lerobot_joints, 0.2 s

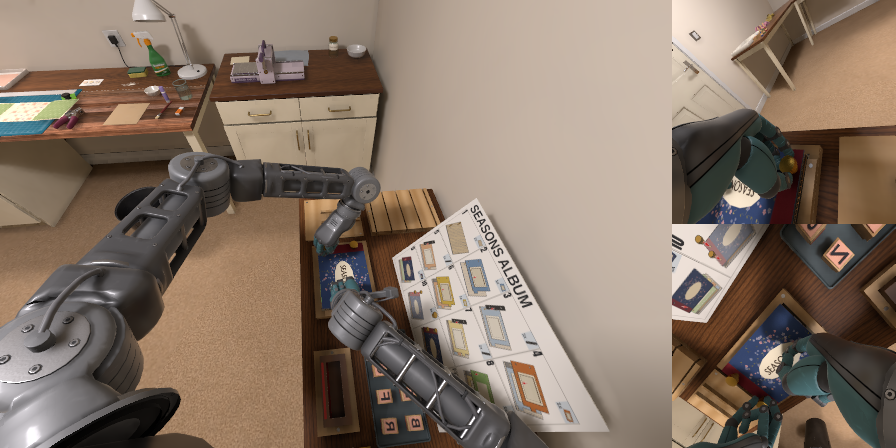R joints 63 2 -95 97 37 -59 -137, 408 253 79, 47 84 -26, -11 -23 -97, 0, tips 33 78 94, 29 109 122, 5 40 64, -10 37 58. L joints 70 51 -89 80 99 -106 -150, 453 352 29, 0 -1 -100, 100 0 0, 13, tips 11 -35 123, 26 -65 126, 5 -60 125, -10 -42 56. Torso joints 436. Base. Head 48 55. Camera 209 53 686, 39 43 -82, 74 -67 0
{"right_j1.pos": 63.0, "right_j2.pos": 2.3, "right_j3.pos": -94.6, "right_j4.pos": 97.4, "right_j5.pos": 37.2, "right_j6.pos": -58.7, "right_j7.pos": -137.2, "right_grip.pos": 0, "right_thumb_x.pos": 32.8, "right_thumb_y.pos": 78.2, "right_thumb_z.pos": 94.1, "right_index_x.pos": 28.7, "right_index_y.pos": 109.4, "right_index_z.pos": 121.7, "right_middle_x.pos": 5.4, "right_middle_y.pos": 40.4, "right_middle_z.pos": 64.3, "right_ring_x.pos": -10.3, "right_ring_y.pos": 37.5, "right_ring_z.pos": 58.5, "left_j1.pos": 69.8, "left_j2.pos": 51.5, "left_j3.pos": -88.7, "left_j4.pos": 80.5, "left_j5.pos": 98.7, "left_j6.pos": -105.9, "left_j7.pos": -149.7, "left_grip.pos": 13, "left_thumb_x.pos": 11.3, "left_thumb_y.pos": -35.1, "left_thumb_z.pos": 122.6, "left_index_x.pos": 25.6, "left_index_y.pos": -65.4, "left_index_z.pos": 126.3, "left_middle_x.pos": 5.2, "left_middle_y.pos": -59.8, "left_middle_z.pos": 124.5, "left_ring_x.pos": -10.0, "left_ring_y.pos": -42.4, "left_ring_z.pos": 56.3, "t1.pos": 436.0, "forward.pos": 0.0, "left.pos": 0.0, "turn_left.pos": 0.0, "pan.pos": 47.6, "tilt.pos": 54.6}

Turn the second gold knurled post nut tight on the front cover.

{"right_j1.pos": 62.7, "right_j2.pos": 2.3, "right_j3.pos": -94.8, "right_j4.pos": 97.1, "right_j5.pos": 37.1, "right_j6.pos": -58.4, "right_j7.pos": -137.1, "right_grip.pos": 0, "right_thumb_x.pos": 32.8, "right_thumb_y.pos": 78.1, "right_thumb_z.pos": 94.0, "right_index_x.pos": 30.5, "right_index_y.pos": 126.1, "right_index_z.pos": 113.7, "right_middle_x.pos": 5.3, "right_middle_y.pos": 40.8, "right_middle_z.pos": 64.0, "right_ring_x.pos": -9.9, "right_ring_y.pos": 37.5, "right_ring_z.pos": 59.0, "left_j1.pos": 69.9, "left_j2.pos": 51.8, "left_j3.pos": -88.7, "left_j4.pos": 80.5, "left_j5.pos": 98.2, "left_j6.pos": -105.9, "left_j7.pos": -149.9, "left_grip.pos": 12, "left_thumb_x.pos": 20.6, "left_thumb_y.pos": -33.3, "left_thumb_z.pos": 123.2, "left_index_x.pos": 24.5, "left_index_y.pos": -65.4, "left_index_z.pos": 126.3, "left_middle_x.pos": 5.2, "left_middle_y.pos": -60.4, "left_middle_z.pos": 124.5, "left_ring_x.pos": -10.0, "left_ring_y.pos": -41.4, "left_ring_z.pos": 56.8, "t1.pos": 435.7, "forward.pos": 0.0, "left.pos": 0.0, "turn_left.pos": 0.0, "pan.pos": 47.6, "tilt.pos": 54.6}
